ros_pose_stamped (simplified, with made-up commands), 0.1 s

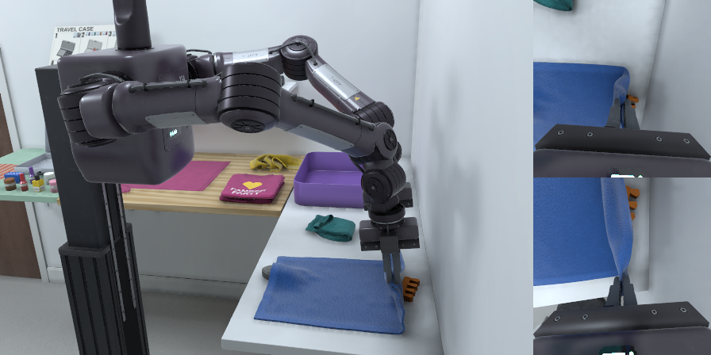R 609 -92 116, 13 0 -99, 99 -1 13, 4. L 610 113 114, 14 0 -99, 99 -1 14, 6. Base. Camera 560 -990 645, -21 92 -33, 98 21 -4
right_pose: {position: {x: 0.6087, y: -0.0919, z: 0.1156}, orientation: {x: 0.708, y: 0.703, z: 0.047, w: 0.046}}
right_gripper: {position: 0.0040}
left_pose: {position: {x: 0.6105, y: 0.1130, z: 0.1145}, orientation: {x: 0.708, y: 0.702, z: 0.048, w: 0.048}}
left_gripper: {position: 0.0056}
base: {forward: 0.0000, left: 0.0000, turn_left: 0.000}

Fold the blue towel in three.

right_pose: {position: {x: 0.5691, y: -0.0916, z: 0.0878}, orientation: {x: 0.710, y: 0.704, z: 0.016, w: 0.017}}
right_gripper: {position: 0.0000}
left_pose: {position: {x: 0.5709, y: 0.1132, z: 0.0868}, orientation: {x: 0.710, y: 0.704, z: 0.017, w: 0.019}}
left_gripper: {position: 0.0043}
base: {forward: 0.0001, left: 0.0000, turn_left: 0.000}
